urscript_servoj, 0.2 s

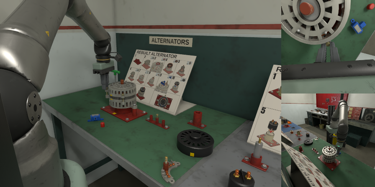R joints 12 54 -16 66 14 62 103, 654 -234 127, 0 0 -100, -74 67 0, 9. Torso joints 545. Base. Camera -272 -118 404, 90 -29 -32, -31 -95 -1
servoj([0.2148, 0.9372, -0.2800, 1.1580, 0.2516, 1.0816, 1.8029])
rq_move(235)
set_torso([0.545])
set_base([0.000, 0.000, 0.0000])

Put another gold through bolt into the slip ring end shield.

servoj([0.2670, 0.9170, -0.1777, 1.1782, 0.1571, 1.0605, 1.3654])
rq_move(221)
set_base([0.000, 0.000, 0.0002])
